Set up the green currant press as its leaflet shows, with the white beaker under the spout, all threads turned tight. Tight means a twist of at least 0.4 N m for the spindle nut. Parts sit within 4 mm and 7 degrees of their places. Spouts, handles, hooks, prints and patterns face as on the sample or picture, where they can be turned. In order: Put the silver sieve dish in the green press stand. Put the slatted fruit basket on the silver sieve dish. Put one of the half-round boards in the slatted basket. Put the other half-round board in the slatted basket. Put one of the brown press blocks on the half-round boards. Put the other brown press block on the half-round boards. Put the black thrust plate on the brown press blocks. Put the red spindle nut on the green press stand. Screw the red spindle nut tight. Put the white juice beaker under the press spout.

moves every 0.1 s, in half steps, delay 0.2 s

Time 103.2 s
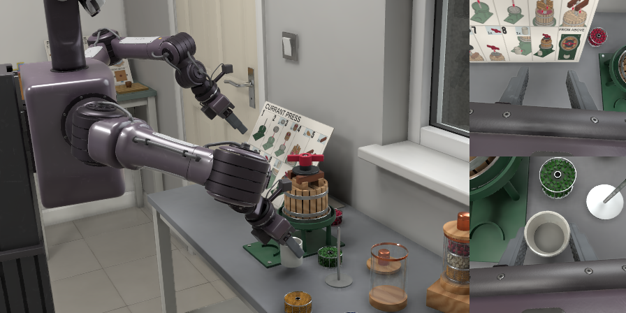C519 R525677597549581533556500417051e496594500 L499628686557579522536500407050e403570718

R426494557500470500500
R437502548503474501500
R452508535503482501500e511506526
R470512521500490500500
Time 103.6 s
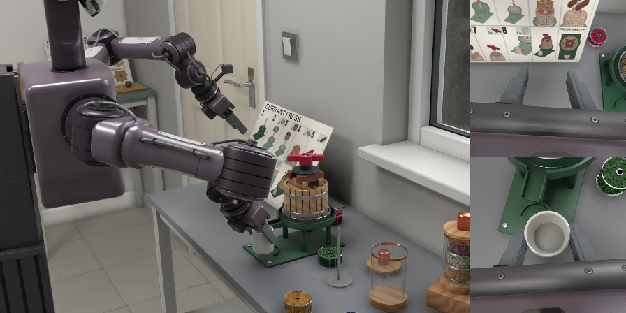C519 R509675610541581543572500431051e500595508 L499628686557579522536500407050e403570718

R485514511
hold
hold
hold
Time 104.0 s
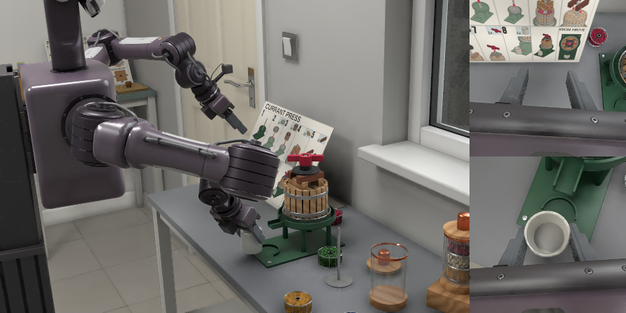C519 R503678615538581545577500436051e502597513 L499628686557579522536500407050e403571718

hold
R499500498
hold
R503502501
R511508506
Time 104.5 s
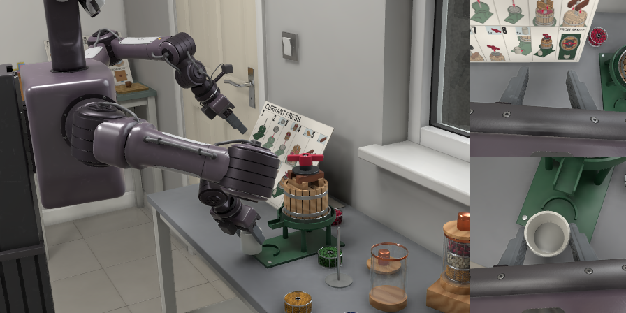C519 R503678615538581545577500436051e502597513 L499628686558579522536500407050e403571718

R521514509
R529514512
R528510514
R525504513
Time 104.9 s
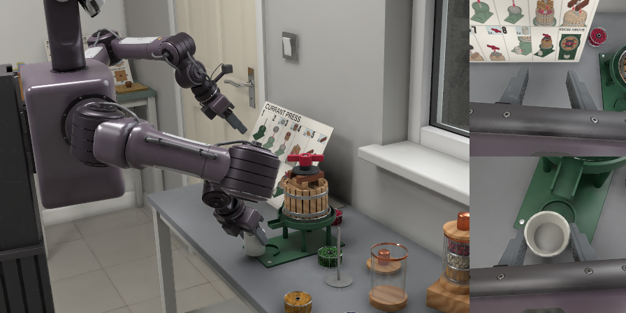C519 R505680616538581545577500436051e502598514 L499628686558579522536500407050e403571718

R519500509
R512502504
R507502501
hold
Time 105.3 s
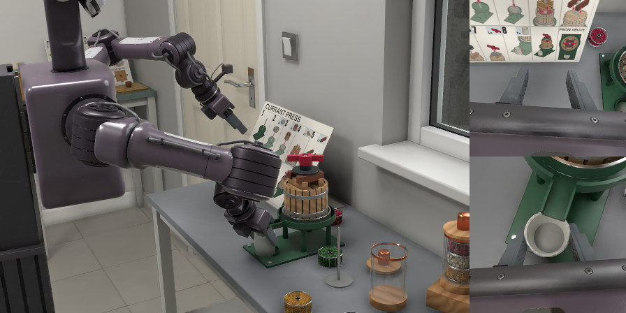C519 R512682619538581545577500436051e503598516 L499628686557579522536500407050e403571718

R499502498
hold
hold
R499498498
hold
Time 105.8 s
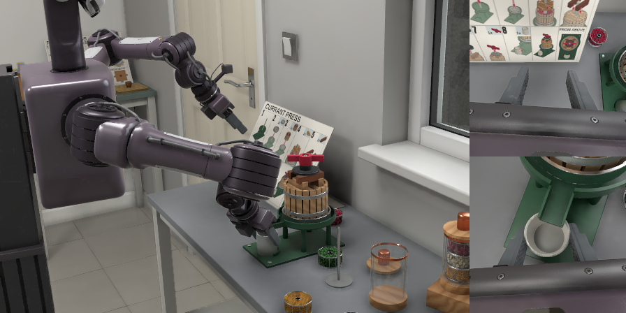C519 R513682619538581545577500436051e503598517 L499628686558579522536500407050e403571718

hold
hold
R497498499500500500522
hold
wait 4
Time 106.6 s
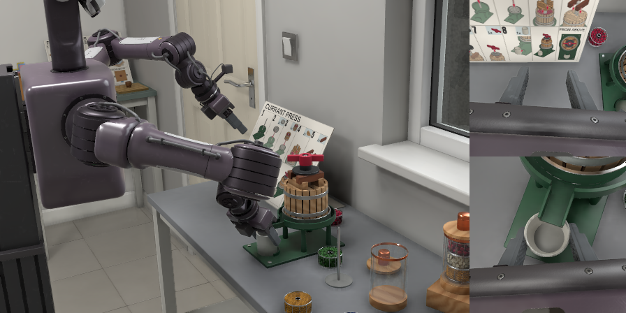C519 R513682620538581545577500436051e503598517 L499628686558579522536500407050e403571718

R498494494
R494482490
R487464484
R476438473500502500500
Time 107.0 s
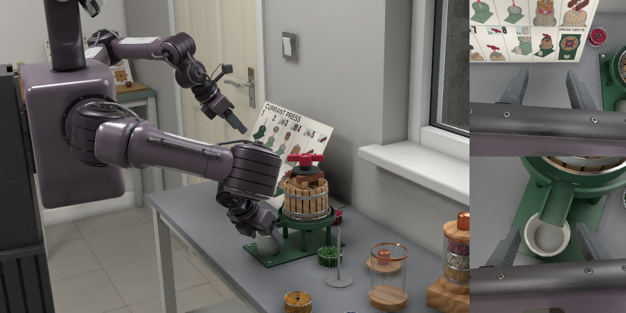C519 R513682619538581545577500436073e503598517 L499628686558579522536500407050e403571718

R464422465500508500500
R455416460500516500500
R455422458501522497500e508464514
R459436463501526497500e517458541
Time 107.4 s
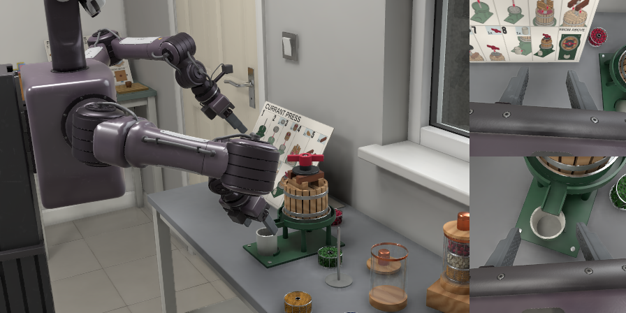C519 R508669614539581545575500434073e502593512 L499628686558579522536500407050e403571718

R469452472501524497500e520452554
R479468481501518497500e516458550
R486480486501512497500e509468537
R492490492e503482518
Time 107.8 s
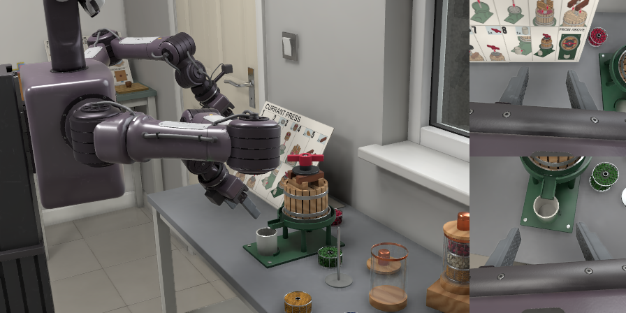C519 R499655606547579538563500422073e505584518 L499628686558579522536500407050e403571718

Re502500504
R498500496
hold
hold
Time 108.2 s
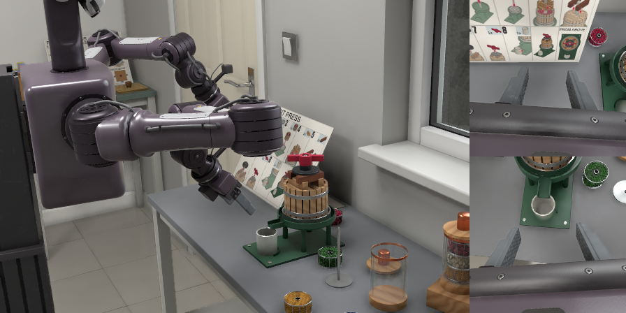C519 R498653605550579536559500419073e506580523 L499628686558579522536500407050e403571718

hold
R497498499
hold
hold
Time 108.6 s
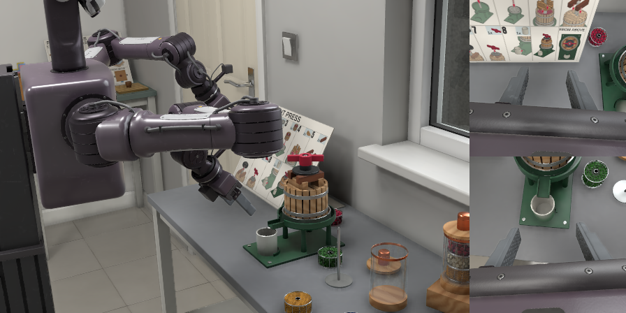C519 R498653605550579536559500419073e506580522 L499628686558579522536500407050e403571718

hold
hold
hold
hold
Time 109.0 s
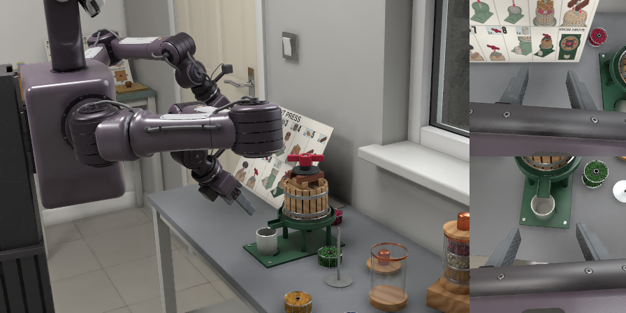C519 R498653605550579536559500419073e506580522 L499628686558579522536500407050e403571718

done
